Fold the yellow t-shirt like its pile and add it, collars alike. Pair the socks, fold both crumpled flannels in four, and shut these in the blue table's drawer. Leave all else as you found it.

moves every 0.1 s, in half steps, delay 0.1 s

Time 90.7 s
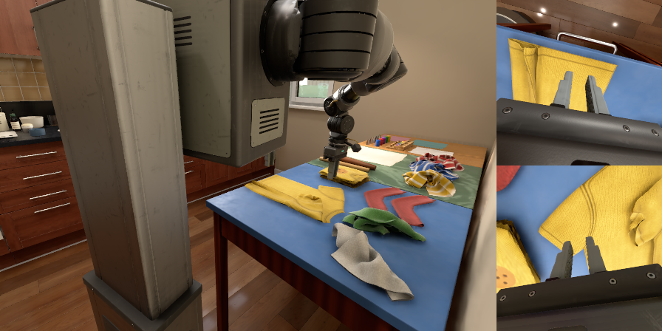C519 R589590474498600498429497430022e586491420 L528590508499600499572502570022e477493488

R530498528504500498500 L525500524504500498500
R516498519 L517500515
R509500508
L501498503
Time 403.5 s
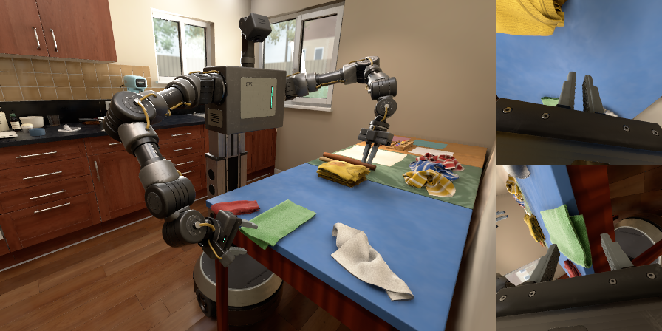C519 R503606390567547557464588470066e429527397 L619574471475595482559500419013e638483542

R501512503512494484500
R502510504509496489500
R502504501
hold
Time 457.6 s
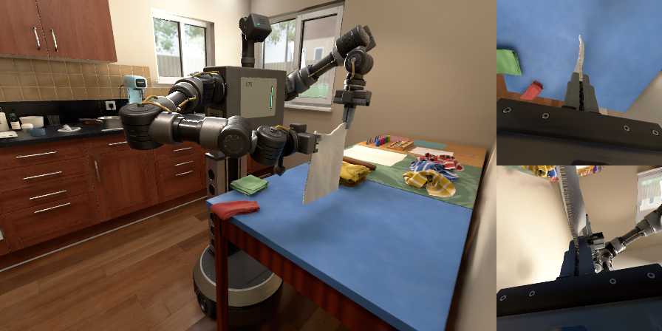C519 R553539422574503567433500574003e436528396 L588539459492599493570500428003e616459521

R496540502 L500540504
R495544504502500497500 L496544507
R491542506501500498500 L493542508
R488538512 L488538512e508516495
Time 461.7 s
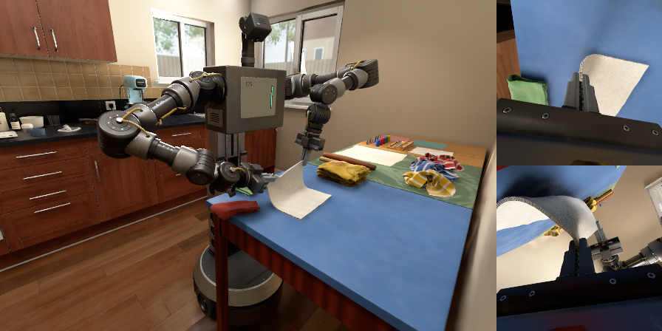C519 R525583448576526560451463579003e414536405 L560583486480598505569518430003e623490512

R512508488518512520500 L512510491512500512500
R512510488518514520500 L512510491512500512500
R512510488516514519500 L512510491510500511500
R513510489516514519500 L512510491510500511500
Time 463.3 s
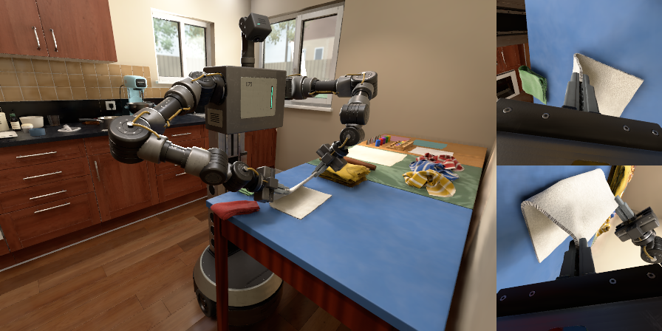C519 R537591437579542544512419557003e423539403 L572591477452582531557556441003e621502509

R518514483516516519500 L518514483510500511500
R520514482515516518500 L518516483509500508500
R520516482516518519500 L519518484508500507500
R521518480517520518500 L522520483506500506500
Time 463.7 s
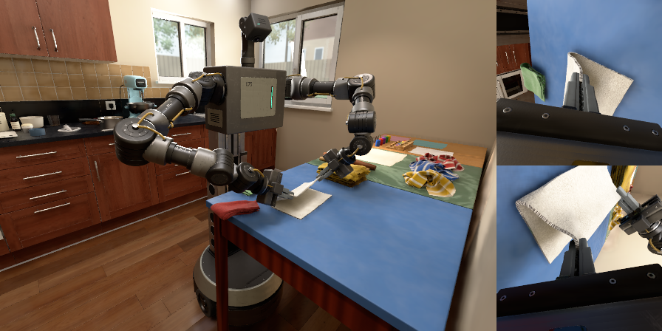C519 R541594433578547540528415545003e427540402 L575594473447577536553563444003e616505503

R522520478515520518500 L523522481506500506500
R522524478515520518500 L521524480506500506500
R522526478516518517500 L520526482506500506500
R518526483515516514500 L518524485507500504500
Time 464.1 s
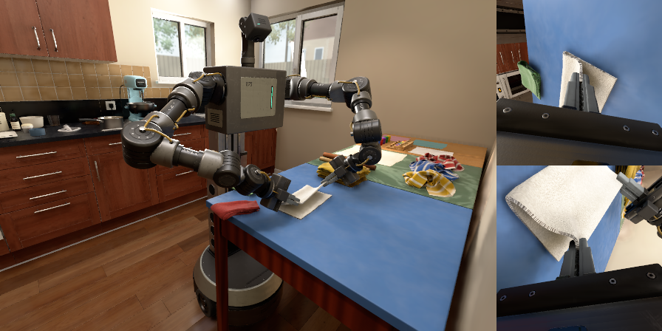C519 R545598429577552536543415531003e432542401 L579599469444573539551568447003e609509497

R513522487512512512500 L514522488505500503500
R509518489508508507500 L510518492
R507514492504504505500 L505516496501500503500
R504510498e508498498
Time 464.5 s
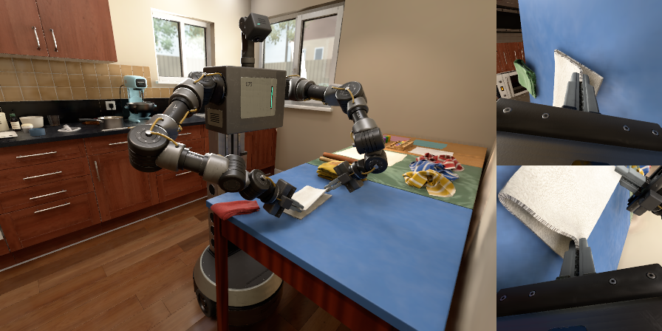C519 R547602427577554535549416523003e435544402 L582602467442571541549570448003e603513493

hold
hold
hold
R498500499501500498512 L500500500500500500512
L500500500
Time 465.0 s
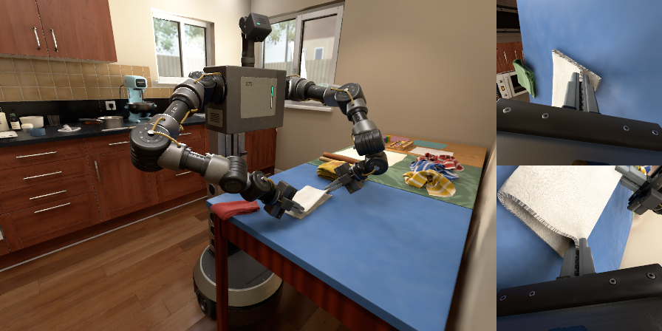C519 R548603427576555535549416523003e435543401 L582603467442571541549570448003e603514493

hold
hold
hold
hold
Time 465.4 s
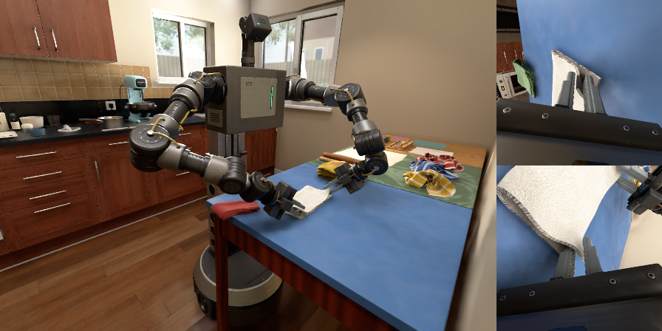C519 R548603427577554535549416523015e435543401 L582603467442571541549570448015e603514493

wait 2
R502496501499500502500 L502496501
R499492502 L503494502
R492492498 L510494506
R481494493 L516494512499500497500
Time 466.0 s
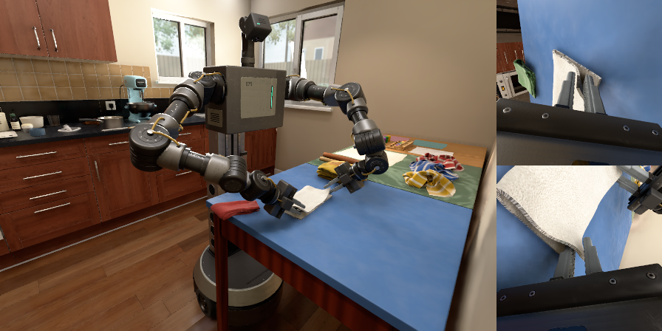C519 R547602426576555534550416523015e435543401 L583602468442571541549570448015e604513494

R472494488 L522496518498500496500
R468494488499500502500 L525496520
R472494488496498502500 L524496519496500495500
R482494491493494503500 L519492514492500493500
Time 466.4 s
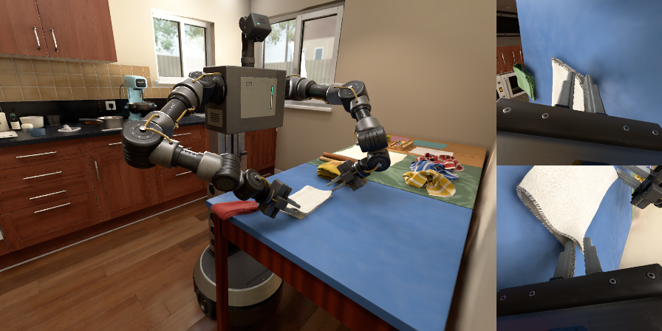C519 R542601424576556534550417524015e430540401 L587601471444573539551568447015e609511497

R487492494488490504500 L516490512492500490500
R490488497485486505500 L514486511490500489500
R490486497482484506500 L513480510488500488500
R491484495482486506500 L511476509488500488500
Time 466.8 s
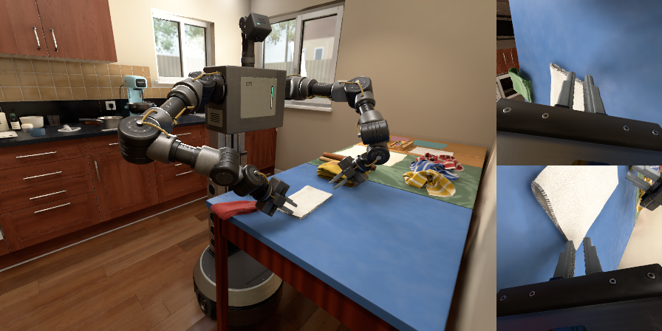C519 R539599423571561535550421536015e430536400 L590599473449579534556560443015e617506504

R493480496482486506500 L509472508488500488500
R493478496484486507500 L508472507490500489500
R494480499484486507500 L506472506490500489500
R496482500487488506500 L504474505491500492500
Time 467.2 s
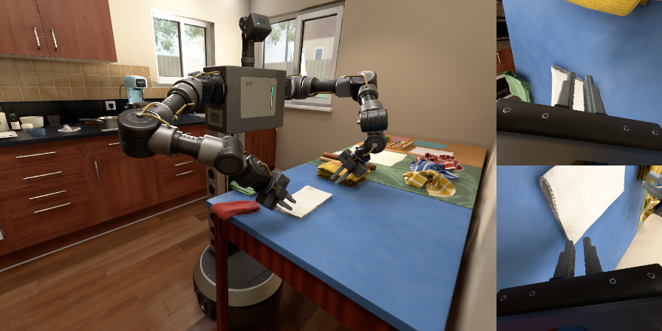C519 R538595422565568534549428549015e432532398 L591594475456585528560552439015e623500510

R497486501491490504500 L502480504492500493500
R500488500493494503500 L502484501
hold
R500498500497498501500
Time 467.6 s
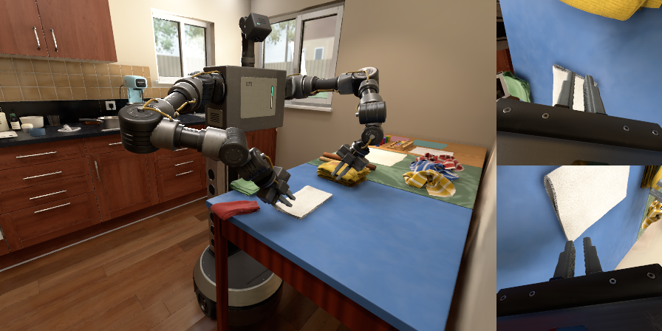C519 R538593422562571533548432555015e434529397 L592590475458587525561547437015e625497513

hold
R500500500
hold
R502498501497498501535 L501498503498500499500
R501498505495494501500 L503496502498500496500
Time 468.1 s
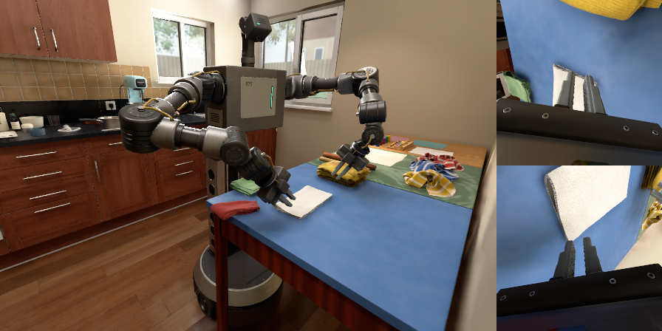C519 R538593422562571533548432556019e434529397 L592590475458587525561547437015e625497513

R504498509490486501500 L508490502496500495500
R505496515486478503500 L510486503496500495500
R505496515482474503500e537480490 L511482505494500494500
R507496516481474505500 L513484506494500494500
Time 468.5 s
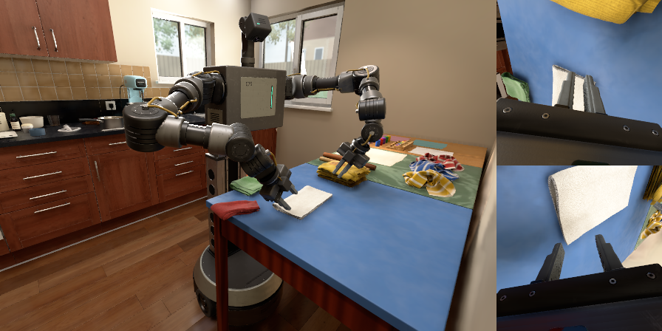C519 R539592425556575534541438567050e439527395 L594588476462590522563543436015e626494516

R507498516481474505500 L513484506494502494500
R507498516481472505500 L513482506494502494500
R505498515481472505500 L513482506492500493500
R506498513482474503500 L515482507492500493500
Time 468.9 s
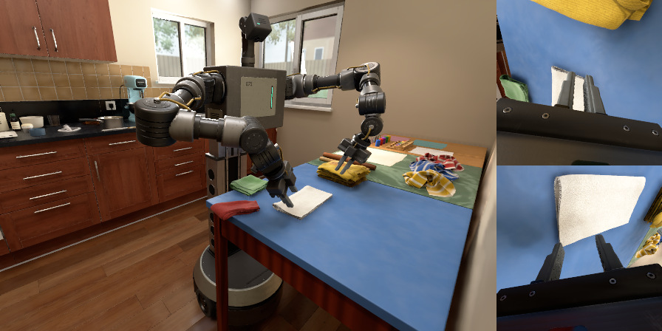C519 R540592427548581534529449581050e447524394 L596585477466592519564538433015e628491520

R507500516482474503500 L514482508494500494500
R505500515481472505500 L515480507494500494500e504474516
R505500515481472505500 L513482506495500492500
R506500513479472504500 L513482506495500492500
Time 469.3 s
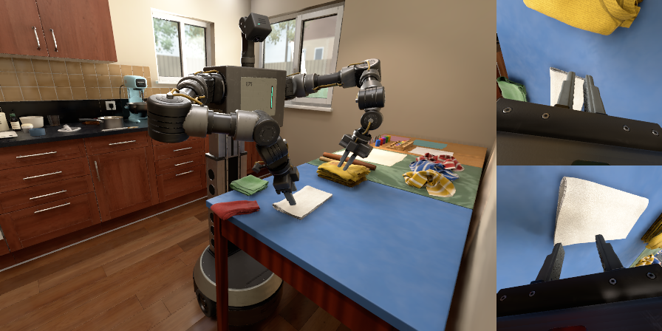C519 R541592430540586531514461591050e455521393 L599581478470594515566532432015e630486523

R506502513479474504500 L515482507494500494500
R506500513481474505500 L515480507492500493500
R504502512481472505500 L516480508492500493500
R507500511481472505500 L514480508494500494500
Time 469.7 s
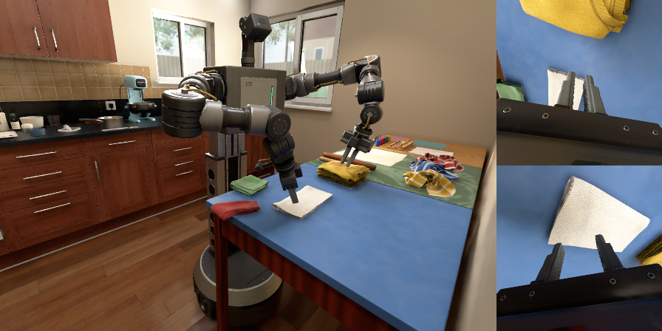C519 R542592433532591526498474596050e464518393 L602578479474596511567526431015e631483527

R506502513482472506500e551478505 L515480507493502496500
R506502513486472508500e548476506 L515480507491504495500
R504506512486470508500 L516480508491504495500
R504508512486470508500 L516480508491504495500
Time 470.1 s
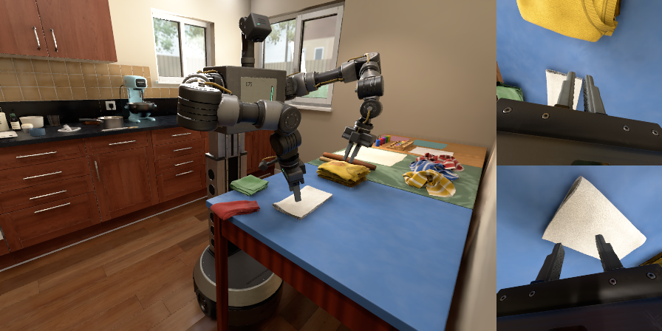C519 R543593435524595521480483596050e473514394 L605574480478597506567520428015e633480532

R504510512486470508500 L516480508491504495500
R504510512486472508500 L514480508491504495500
R505512510486472508500 L515480507491504495500
R505514510486470508500 L516480508490504497500
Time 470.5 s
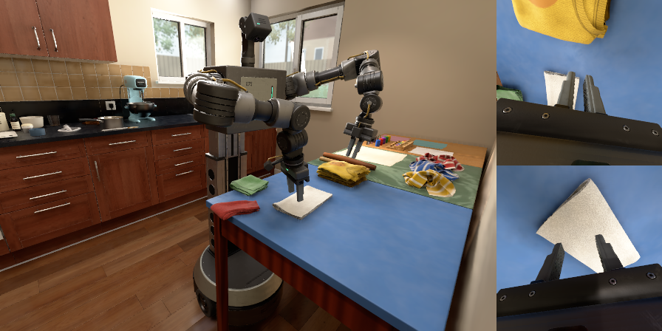C519 R544595437515598516461491592050e483513397 L608570482481598501565513426015e634477537

R505514510488470509500 L518478509490504497500
R504516512488470509500e553484520 L518478509491504495500
R504516512486470508500e552476522 L518478509491504495500
R504518509486470508500e553472525 L515478509491504495500
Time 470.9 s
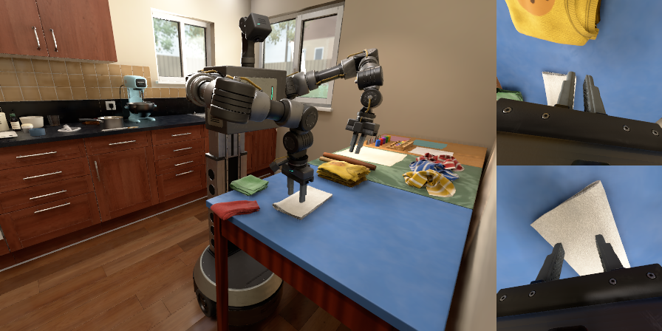C519 R545598439507599510444496583050e493510401 L612566483484599495564507423015e636475544

R505516508487474506500 L516478508491502495500
R505516508489476507500 L515482507493502496500
R503512507490480505500 L512486507495502497500
R502510504492484505500 L509488505497502498500
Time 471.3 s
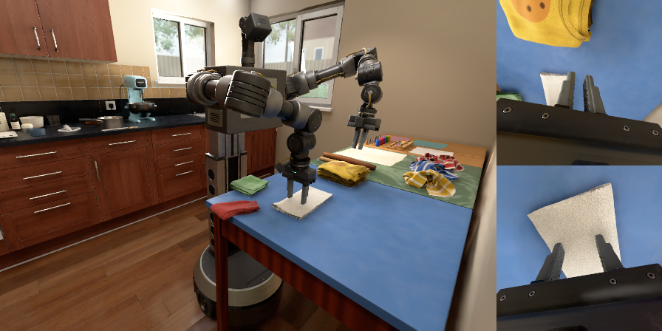C519 R546601441501600502431499572050e501508405 L614562485487599490562501422015e637473549

R502506501
R500502500497496501500 L502496501
hold
R500500500
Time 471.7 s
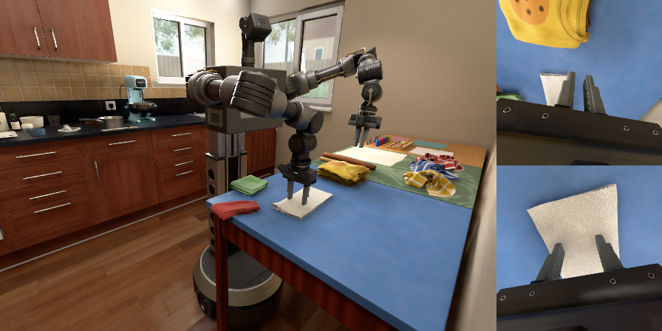C519 R546602441500600500428500569050e503508406 L615561485487599490562500422015e637472550

hold
hold
R499504502
R499510502
R497512501
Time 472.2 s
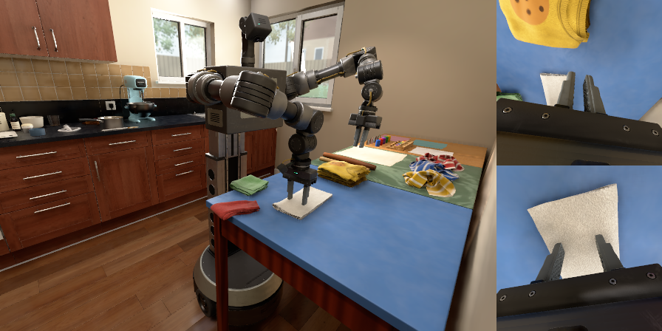C519 R546603441500600500428500569050e504509406 L615561485487599490562500422015e637472550

R498512499
R500512500 L500500500
R500512500
R500512500
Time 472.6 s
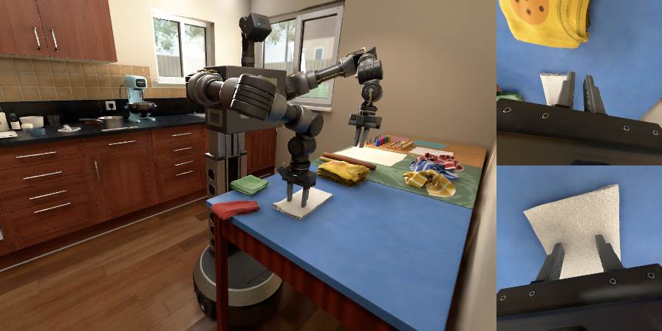C519 R546605441500600500428500569050e504511407 L615561485487599490562500422015e637472550

R500512500
R499514502
R499512502
R500498500
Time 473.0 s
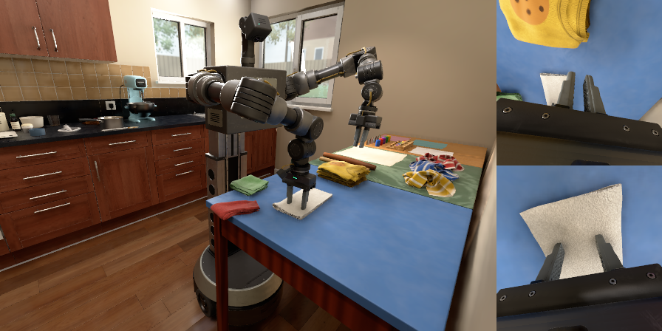C519 R546607441500600500428500569050e504512407 L615561485487599490562500422015e637472550

hold
R500500500
hold
hold
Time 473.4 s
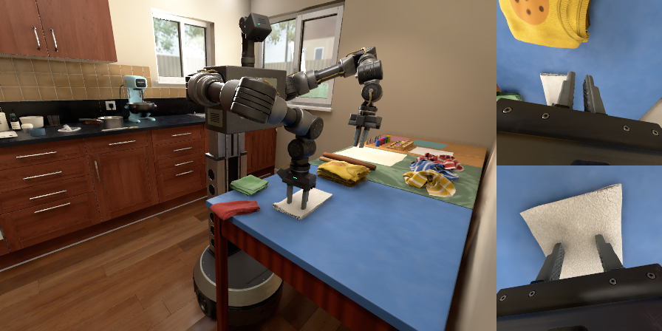C519 R546607441500600500428500569050e504512407 L615561485487599490562500422015e637472550

hold
R498502499
R494502494
R488502486
R479502473
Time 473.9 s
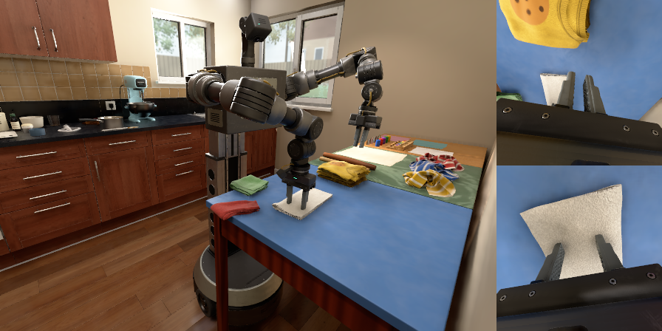C519 R545607440500600500428500569050e502512406 L615561485487599490562500422015e637472550

R475502464
R471502459
R471502459
R471502459
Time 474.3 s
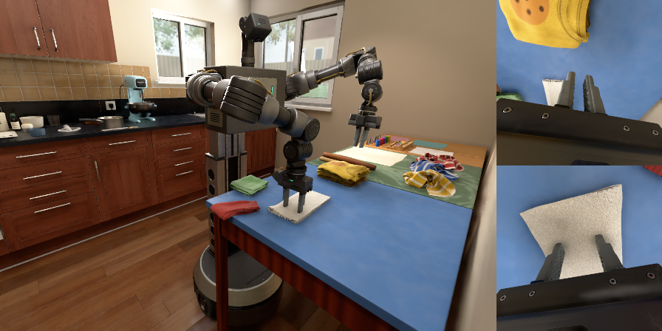C519 R540607433500600500428500569050e495512402 L615561485487599490562500422015e637472550

R471502459
R469502458
R468502460
R470502461
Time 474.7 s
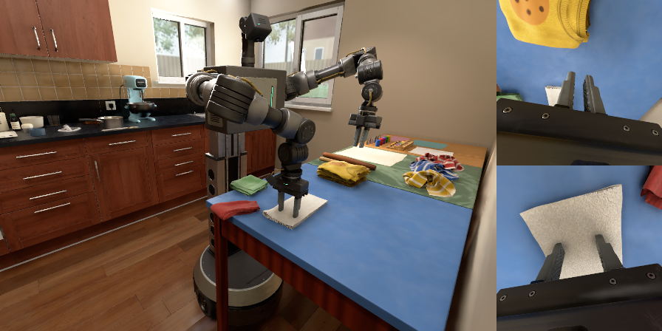C519 R535607425500600500428500569050e487511398 L615561485487599490562500422015e637472550

R470502461
R471502459
R469502458
R471502459
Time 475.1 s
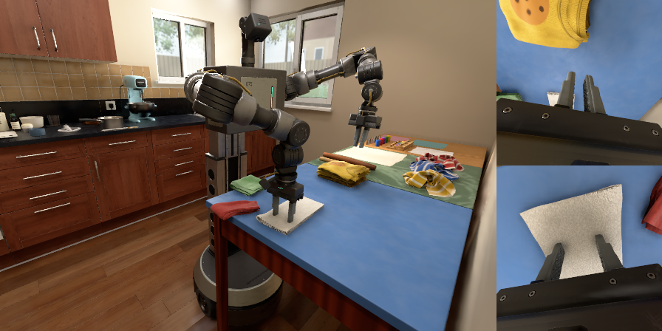C519 R529607418500600500428500569050e480511396 L615561485487599490562500422015e637472550

R471502459
R469502458500500500500
R471502459
R473502463
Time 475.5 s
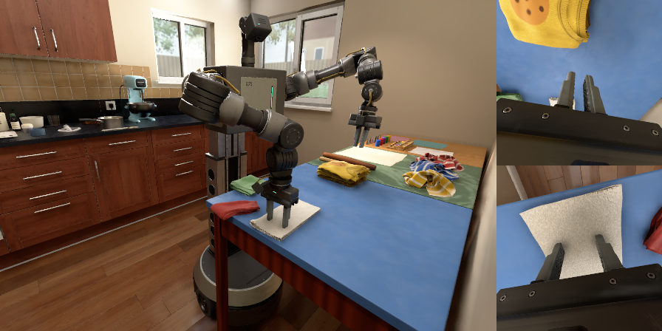C519 R524607410500600500428500569050e472510394 L615561485487599490562500422015e637472550

R477502468
R482502475
R485502482
hold
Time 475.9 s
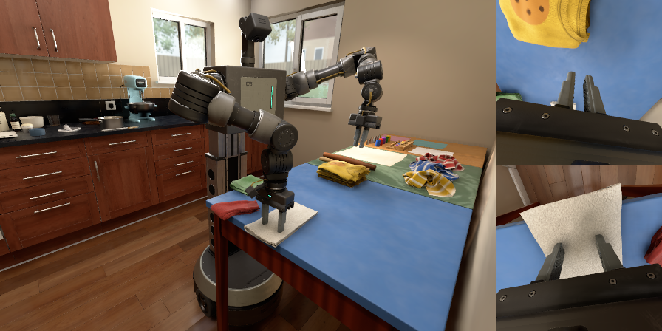C519 R520607406500600500428500569050e468510393 L615561485487599490562500422015e637472550

R496502495
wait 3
R498494496502494497512
R495486492503488495500
R493474489508480491500
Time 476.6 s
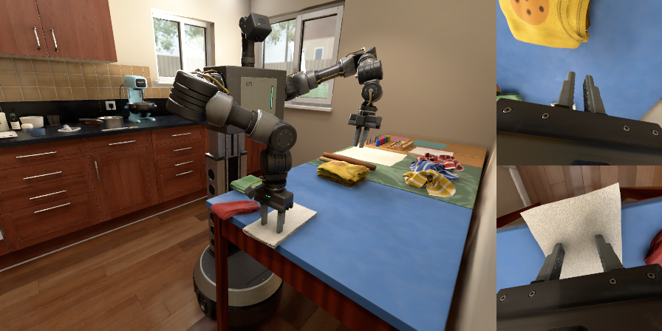C519 R520606405501600501426500567050e465509393 L615561485487599490562500422015e637472550

R491466488510474487500
R490464489511470486500
R488466488511470486500
R491474488511470486500
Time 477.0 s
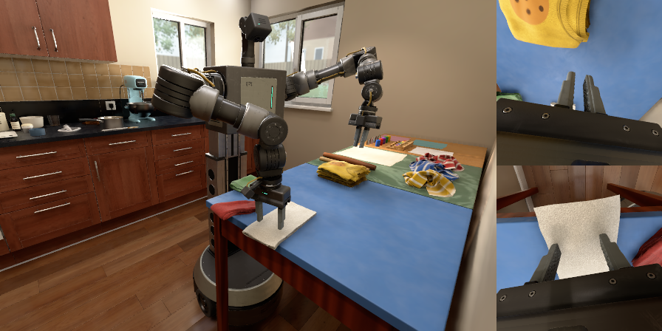C519 R518600402509599508415503553062e456506392 L615561485487599490562500422015e637472550

R489484487509472485500
R490492485506472483500
R489496484506474478500
R489498484505476477500
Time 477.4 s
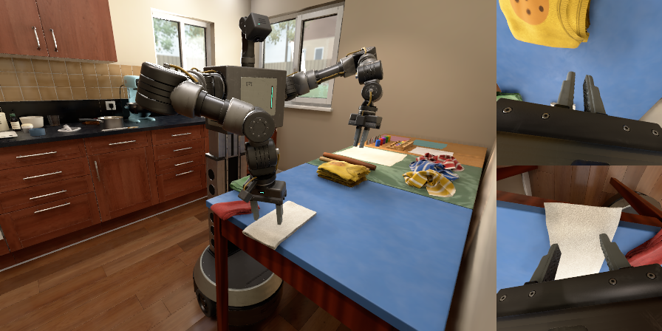C519 R516597400517597516407510536062e446506392 L615561485487599490562500422015e637472550

R486500485506476475500
R486500485505476477500
R485498482506476475500
R487498483504476474500
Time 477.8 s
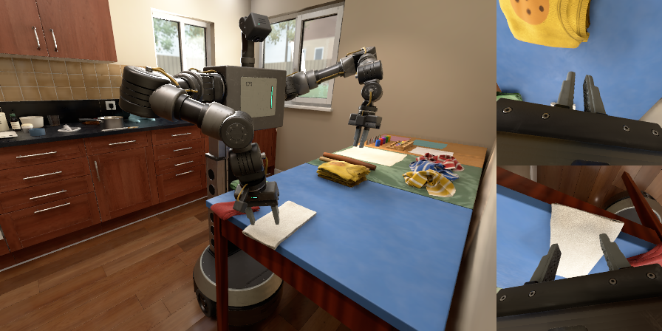C519 R514597397529593523405524521062e437508393 L615561485487599490562500422015e637472550

R485500482504476474500
R484500483505476477500e475504503
R484498483505476477500e480502502
R486498485505476477500
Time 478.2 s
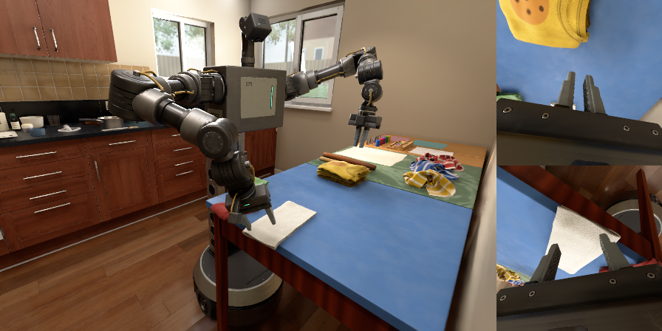C519 R511597393539586532408539506062e431509395 L615561485487599490562500422015e637472550

R488500486505476477500
R489500487506476475500
R488500488506476475500
R489500491506476475500
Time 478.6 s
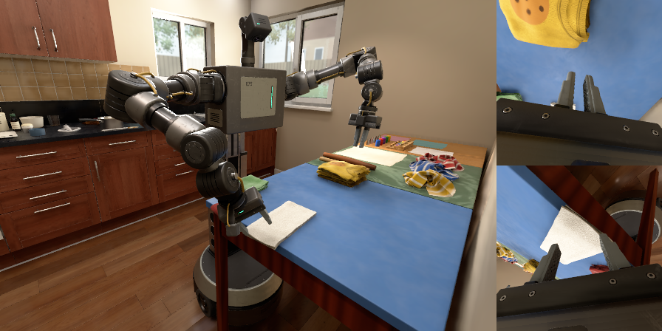C519 R508596390547578542416554493062e429511395 L615561485487599490562500422015e637472550

R491500492505476477500
R492500493504478474500
R495500497504480474500
R495504497505484473500
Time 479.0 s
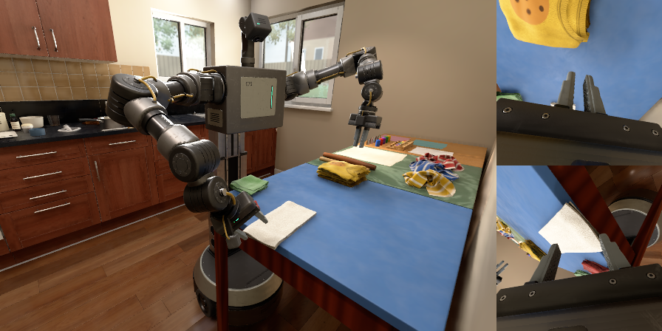C519 R507596389552568552428568483062e431514395 L615561485487599490562500422015e637472550

R498504496507488469500
R498510496508490467500
R499512497506492466500
R498516499506492466500
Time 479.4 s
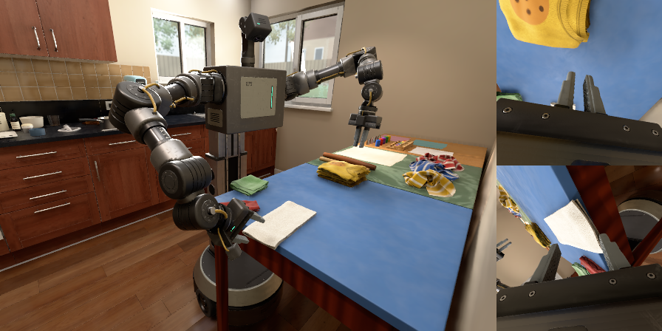C519 R506598388560554559445581480062e432520395 L615561485487599490562500422015e637472550

R498516499506492466500
R498518499507492469500
R498520499507492469500
R500520500506492471500
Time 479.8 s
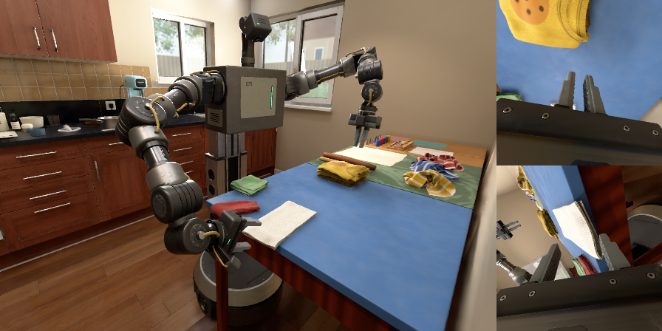C519 R506601388566538565466592482062e436530396 L615561485487599490562500422015e637472550

R499518502504494474500
R499514502504496481500
R499510502504498486500
hold
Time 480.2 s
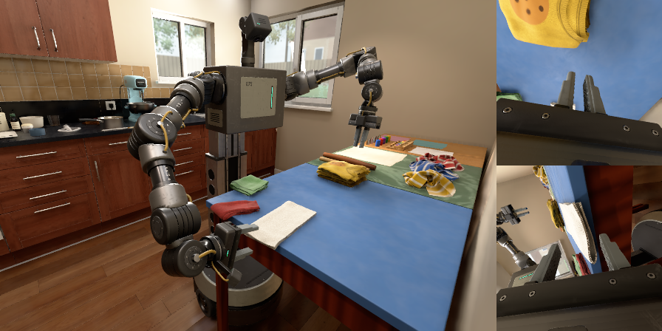C519 R505604388568525569481597483062e440538398 L615561485487599490562500422015e637472550

R502502501
hold
hold
hold
R504500505
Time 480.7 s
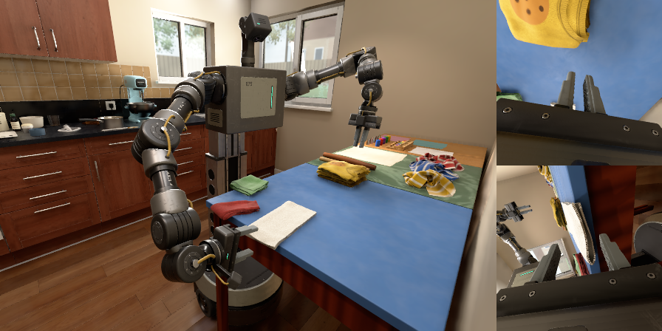C519 R506605388569523569484597484062e440539399 L615561485487599490562500422015e637472550

R510502511
R516504519500498500500
R522506522
R524506526
